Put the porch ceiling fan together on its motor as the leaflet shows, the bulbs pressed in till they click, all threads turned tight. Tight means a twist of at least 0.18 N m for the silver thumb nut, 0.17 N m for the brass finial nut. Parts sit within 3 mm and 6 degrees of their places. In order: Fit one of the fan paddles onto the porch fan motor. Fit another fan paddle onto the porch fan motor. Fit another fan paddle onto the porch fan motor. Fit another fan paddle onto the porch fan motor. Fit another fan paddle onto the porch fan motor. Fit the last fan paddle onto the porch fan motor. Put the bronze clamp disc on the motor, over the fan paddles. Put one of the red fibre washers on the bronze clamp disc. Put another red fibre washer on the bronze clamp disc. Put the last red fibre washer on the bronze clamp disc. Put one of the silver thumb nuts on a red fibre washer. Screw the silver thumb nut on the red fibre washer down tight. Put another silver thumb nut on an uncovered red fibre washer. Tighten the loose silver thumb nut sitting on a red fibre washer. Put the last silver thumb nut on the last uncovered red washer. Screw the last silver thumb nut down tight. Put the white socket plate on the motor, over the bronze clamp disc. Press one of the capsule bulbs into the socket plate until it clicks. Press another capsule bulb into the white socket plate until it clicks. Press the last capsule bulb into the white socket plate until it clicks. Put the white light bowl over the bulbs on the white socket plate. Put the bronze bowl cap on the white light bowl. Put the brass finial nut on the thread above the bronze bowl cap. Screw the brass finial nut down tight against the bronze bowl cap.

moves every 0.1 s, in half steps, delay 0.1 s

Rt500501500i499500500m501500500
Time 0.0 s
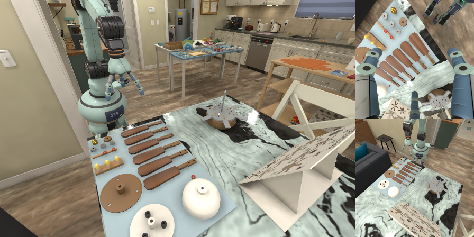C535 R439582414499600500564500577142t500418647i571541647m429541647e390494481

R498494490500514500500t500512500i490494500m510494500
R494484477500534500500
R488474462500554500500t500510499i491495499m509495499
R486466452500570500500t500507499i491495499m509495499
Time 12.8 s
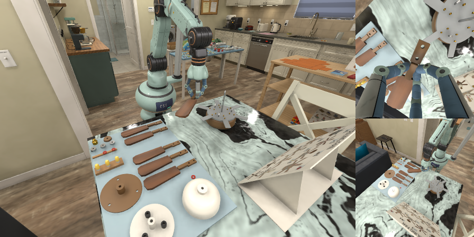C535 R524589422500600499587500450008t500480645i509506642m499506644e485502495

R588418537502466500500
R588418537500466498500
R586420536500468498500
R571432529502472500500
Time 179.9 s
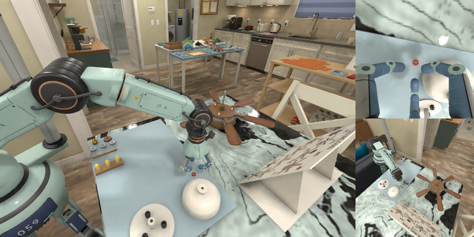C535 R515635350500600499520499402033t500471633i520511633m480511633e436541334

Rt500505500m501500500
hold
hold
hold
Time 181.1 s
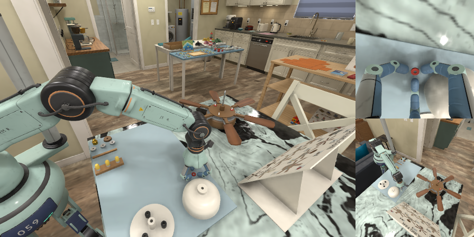C535 R515646350500600499520499402028t500478633i519511632m481511633e438546334

hold
Rt500504500i496498500m504497500
hold
Ri496498500
Rt500503500i496498500m504498500
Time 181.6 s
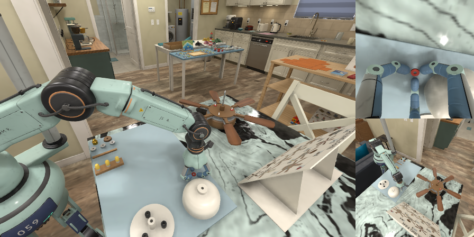C535 R515646350500600500520500402022t500481632i517510632m484509632e438546334

Rt500503500i496498500m504498500
Rt500503500i496498500
Rt500504500i496498500m504498500
Rt500504500i496498500m504498500
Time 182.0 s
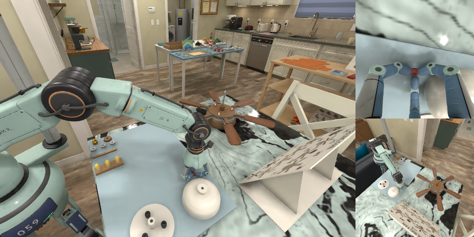C535 R515646350500600499520499402013t500485632i512507632m488507632e438546334

Rt500500499i499499499m501499499
Rt500502497i496497496m504497496
hold
Rt500502499m504498497
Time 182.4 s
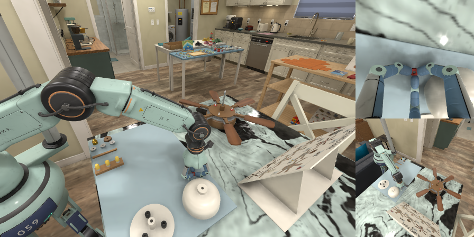C535 R515646350500600499520499402012t500485632i512507633m488507632e438546334

Rm504498498
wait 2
R500490500
R500476500
R500448498
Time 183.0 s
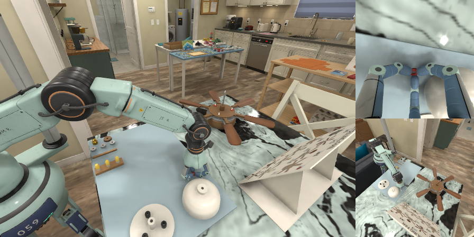C535 R515646350500600499520499402012t500485632i512506632m488506632e438546334

R499424496
R493408489500504500500
R488404478500510502500
R480402462500518502500
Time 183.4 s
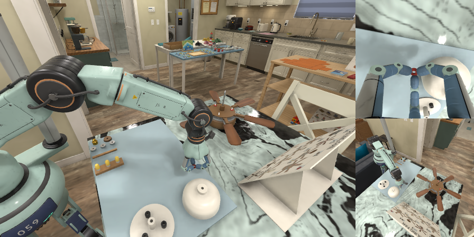C535 R515631349501600499519499402012t500485632i512506632m488506632e434538333

R472406447500524500500
R465408437500528500500
R463412429500530502500
R463414427500532502500
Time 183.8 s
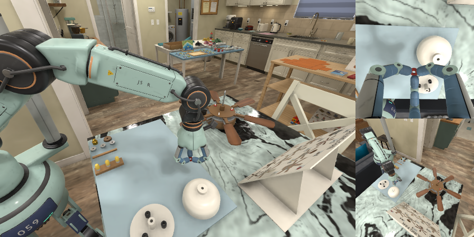C535 R509610338501600500502500400012t500485632i512506632m489506632e425524327

R463412427500534502500
R461414427500532502500
R461414427499532502500
R463414427499532502500
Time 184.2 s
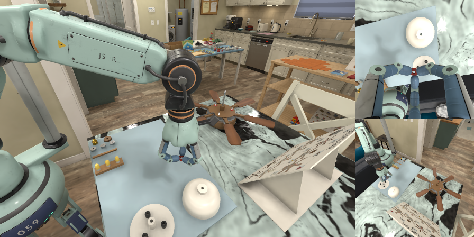C535 R500591322501600501477501403012t500485632i512506632m489506632e414513319

R463414427500532500500
R461414427500532500500
R461418429499530502500
R468428440499526502500
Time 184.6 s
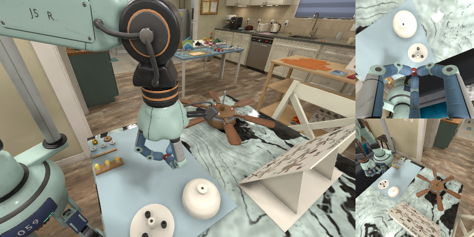C535 R491571306501600501454501411012t500485632i512506632m488506632e405506314

R478446454499520502500t500503498i496498498
R487470474498512500500
hold
hold
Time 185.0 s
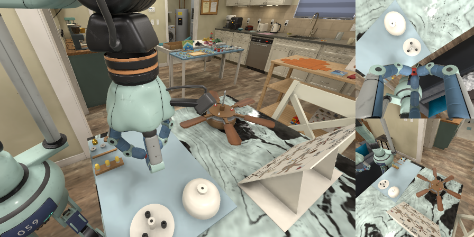C535 R486559296501600500441500420012t500485632i512506632m488506632e401504311

R502502501500500502500
hold
hold
B499500500
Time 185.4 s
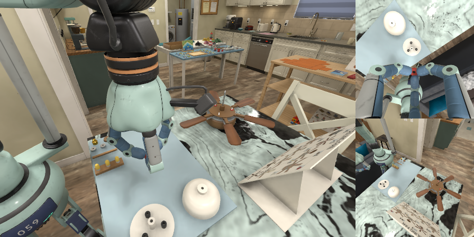C535 R486559296500600500440500420012t500485632i512506632m488506632e401504311

B495502499
B488505497
B480509495
B471512494
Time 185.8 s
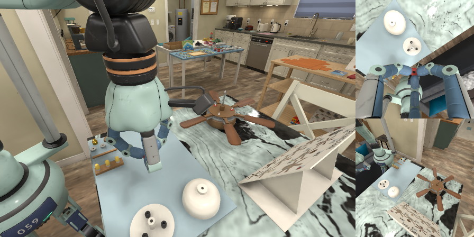C535 R485560297500600500440500420012t500485632i512506632m488506632e400504313

B463515492
B456518490
B450520489
B445522488
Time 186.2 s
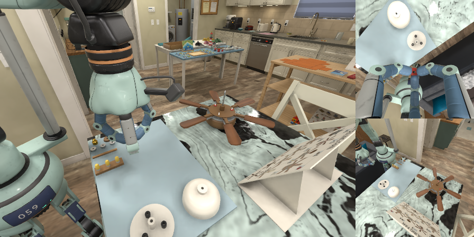C535 R474560307500600500438500421012t500485632i512506632m488506632e390504325

R499498502 B442524487
B439526486
B438527486
B437526486
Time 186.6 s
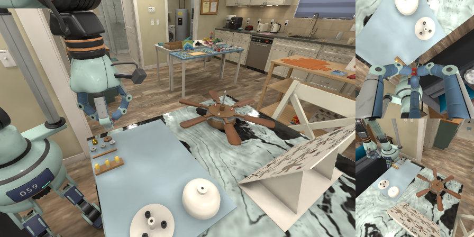C535 R457559325500600500435500424012t500485632i512506632m488506632e374504346

B437526486
B439525486
B443524487
B446522488
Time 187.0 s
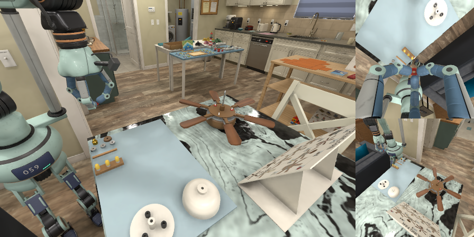C535 R440559346500600500432500427012t500485632i512506632m488506632e358504370

B452520489
B458518490
B465514492
B472511494
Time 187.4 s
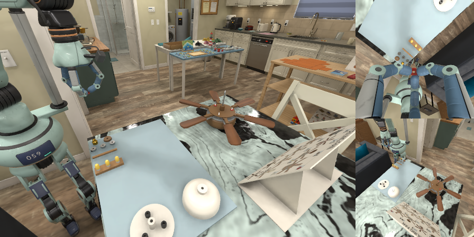C535 R427559362500600500429500429012t500485632i512506632m488506632e345504389

B481508496
B489505498
hold
B499503498
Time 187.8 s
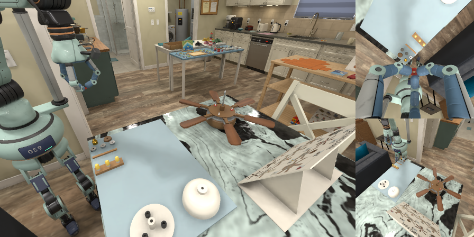C535 R422559369500600500428500430012t500485632i512506632m488506632e340504397

B499508497
B497513495
B495518493
Ri497498498m504497496 B493522491
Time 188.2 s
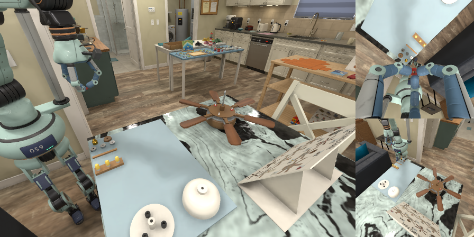C535 R423559370500600500428500431012t500485632i512506632m488506632e342504399

B493525490
B493528489
B492531488
B491534487
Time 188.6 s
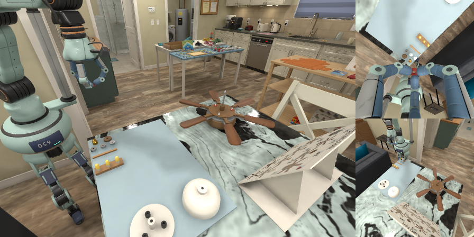C535 R426559377500600500426500433012t500485632i512506632m488506632e346504408

B491535486
B491536486
B491537486
B491537485
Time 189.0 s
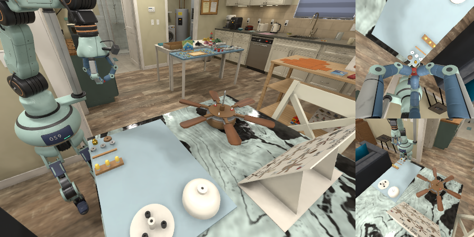C535 R432559386500600500423500436012t500485632i512506632m488506632e353504420

B491536485
B491535486
B491533487
B492531488
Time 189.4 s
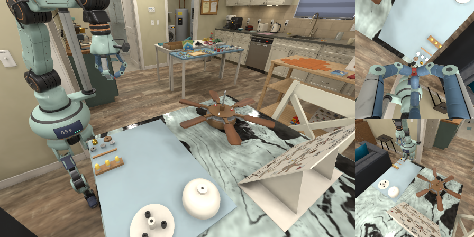C535 R438559395500600500420500440012t500485632i512506632m488506632e361504433

B493528489
Rm503497497 B494524491
B495520492
B496517494
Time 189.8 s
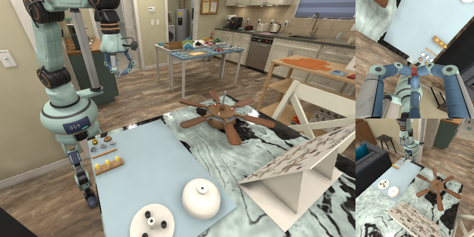C535 R443559402500600500418500442012t500485632i512506632m488506632e367504442

B497512495
B498508497
hold
B500502500
